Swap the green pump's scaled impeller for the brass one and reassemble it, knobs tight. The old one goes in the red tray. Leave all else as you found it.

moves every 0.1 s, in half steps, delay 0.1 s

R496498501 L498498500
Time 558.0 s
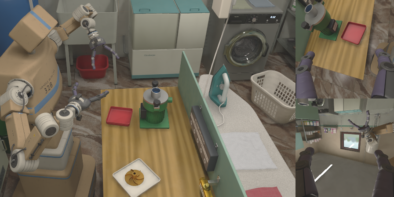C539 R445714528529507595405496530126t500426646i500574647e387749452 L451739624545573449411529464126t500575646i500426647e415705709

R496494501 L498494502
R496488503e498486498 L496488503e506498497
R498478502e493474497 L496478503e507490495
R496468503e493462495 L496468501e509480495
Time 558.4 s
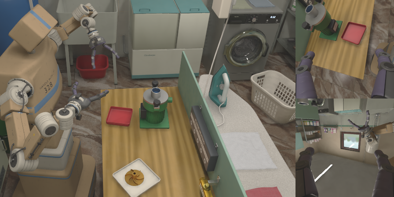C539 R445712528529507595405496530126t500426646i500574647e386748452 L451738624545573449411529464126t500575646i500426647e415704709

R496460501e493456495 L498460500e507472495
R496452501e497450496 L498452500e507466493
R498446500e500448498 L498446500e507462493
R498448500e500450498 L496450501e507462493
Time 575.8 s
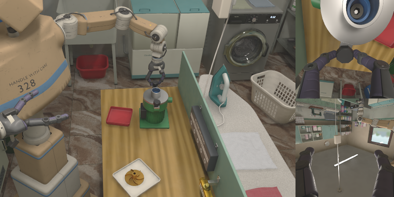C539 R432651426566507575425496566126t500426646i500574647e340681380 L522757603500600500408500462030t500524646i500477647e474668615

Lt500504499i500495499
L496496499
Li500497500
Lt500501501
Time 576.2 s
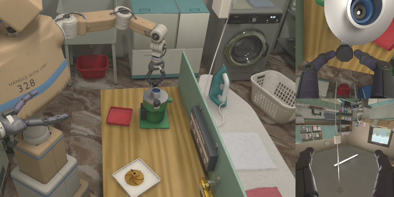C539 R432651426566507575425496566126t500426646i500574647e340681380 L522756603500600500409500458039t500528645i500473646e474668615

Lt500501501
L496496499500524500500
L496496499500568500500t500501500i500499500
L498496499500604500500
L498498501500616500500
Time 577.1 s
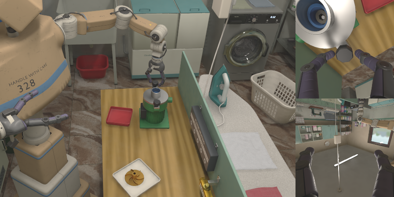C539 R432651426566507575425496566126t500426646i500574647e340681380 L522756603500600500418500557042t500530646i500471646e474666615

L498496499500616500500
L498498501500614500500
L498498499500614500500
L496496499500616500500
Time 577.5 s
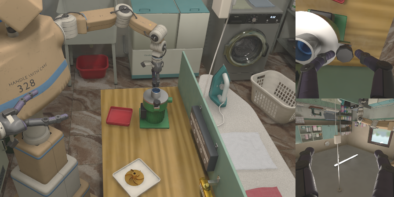C539 R432651426566507575425496566126t500426646i500574647e340681380 L522756603500600500487500599042t500530646i500471646e475664615

L496496499501614498500e503484497
L496496501501616498500
L498496499500616500500
L498496499500616500500
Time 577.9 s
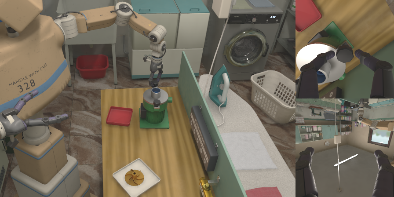C539 R432651426566507575425496566126t500426646i500574647e340681380 L522756603500600500564500577042t500530646i500471646e475661615

L498498499500614500500
L498496501500614500500e503506497
L496496501500614500500
L496498501500614500500
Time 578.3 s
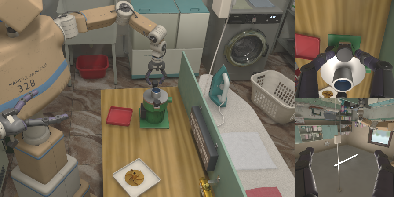C539 R432651426566507575425496566126t500426646i500574647e340681380 L522756603500600500600500503042t500530646i500471646e475661614

L498498499500614500500e505500495
L498496499500614500500
L496496501500614500500e502506499
L498494499498614499500
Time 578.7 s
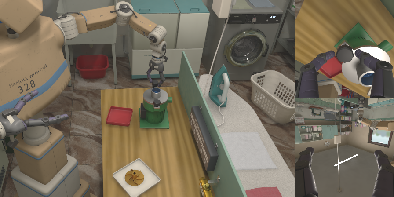C539 R432652426566507575425496566126t500426646i500574647e340682380 L522756603499600500569501428042t500530646i500471646e475661614

L498498501500616500500
L498498501500614500500
L498496499500596500500t500490500i500510500
L496496499500558500500t500495499i500507499
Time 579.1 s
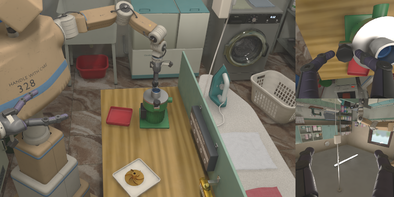C539 R432651426566507575425496566126t500426646i500574647e340681380 L522756603500600500493500400042t500530646i500471646e475660614

L496496499498528499500t500497500i500503500
L496498501498510499500t500497499i500505499
Lt500489497i500516495
Lt500482494i500526490
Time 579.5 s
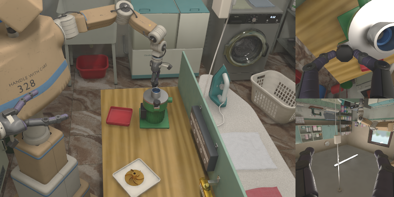C539 R432651426566507575425496566126t500426646i500574647e340681380 L522756603500600500466499406033t500525646i500475646e475660614

L498496499t500481493i500528488
L498496499501474498500t500481493
L498496499501430498500i500528489
L498496499500398500500
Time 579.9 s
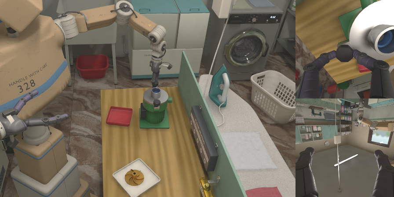C539 R432651426566507575425496566126t500426646i500574647e340681380 L522756603500600500478500402029t500523645i500477646e475660614

L498496501500386500500
L498496499500384500500
L498496501500386500500
L498496501500386500500
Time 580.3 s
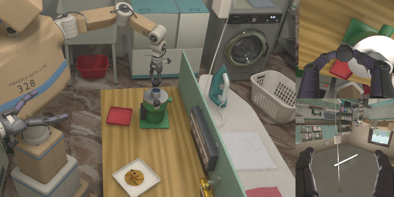C539 R432651426566507575425496566126t500426646i500574647e340681380 L522756603500600500557500418029t500523645i500477646e474662615

L498496501500388500500
L498496501500384500500
L498496501500386500500
L496496501500384500500
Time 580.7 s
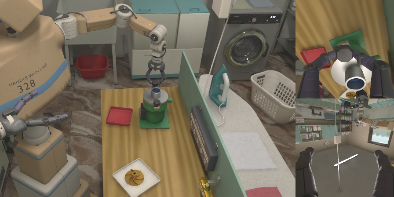C539 R432651426566507575425496566126t500426646i500574647e340681380 L522756603500600500599500486029t500523645i500477646e474664615

L496496501500384500500
L496496501500384500500
L496496501499386502500
L496496501499386502500e505504491
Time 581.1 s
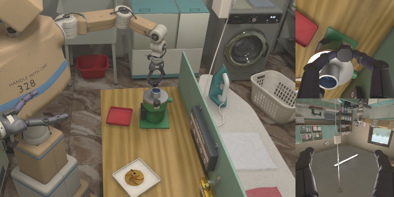C539 R432651426566507575425496566126t500426646i500574647e340681380 L522756603500600500577500564029t500523645i500477646e474666616

L496496501500386500500
L496496501500386500500
L496496499500386500500e502502494
L496496499500386500500
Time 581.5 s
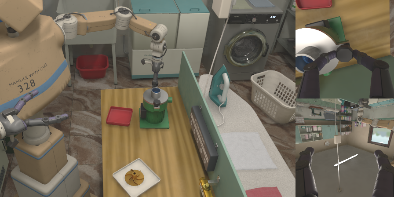C539 R432651426566507575425496566126t500426646i500574647e340681380 L522756603500600500505500600029t500523645i500477646e474668616

L496496499500384500500
L496496499500384500500e506496493
L496496499500388500500
L496496499500386500500
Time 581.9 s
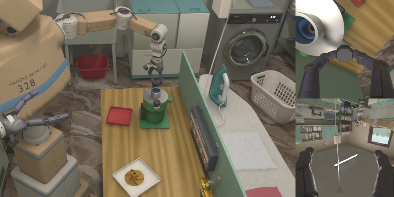C539 R432651426566507575425496566126t500426646i500574647e340681380 L522756603500600500429500570029t500523645i500477646e474668615

L496496499500386500500e504502495
L496496499500384500500
L496496499500388500500e504494495
L496496499500406500500t500490497i500515495
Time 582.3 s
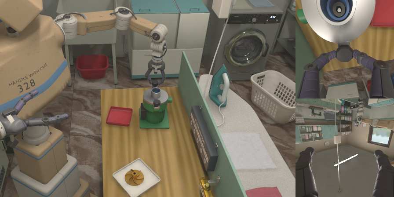C539 R432651426566507575425496566126t500426646i500574647e340681380 L522756603500600500400500494029t500523645i500477646e474668615

L496496499501442498500t500499500i500501500
L496496499501472498500t500502500i500498500
L498496499500490500500t500504500i500496500
L498498499t500504500i500497500
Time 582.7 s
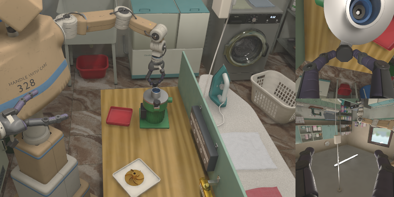C539 R432651426566507575425496566126t500426646i500574647e340681380 L522756603500600500409500458033t500525646i500475647e474667616

hold
Lt500502500i500498500
L496496501500524500500
L496496501500568500500t500501500
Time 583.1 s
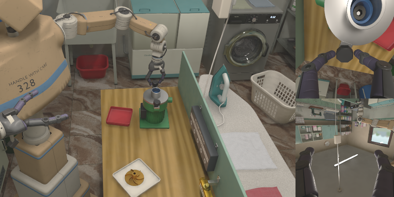C539 R432651426566507575425496566126t500426646i500574647e340681380 L522756603500600500409500459039t500528646i500472647e474667615

L498496499498602499500t500501500i500499500
L498496499498614499500
L498496499500616500500
L496498501501614498500
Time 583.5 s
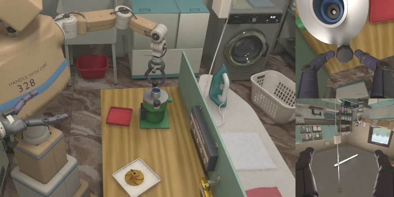C539 R432651426566507575425496566126t500426646i500574647e340681380 L522756603500600500405500530041t500529646i500471647e474667615

L498498499500614500500e502488492
L498496501500616500500
L498494499500616500500
L496496499500614500500
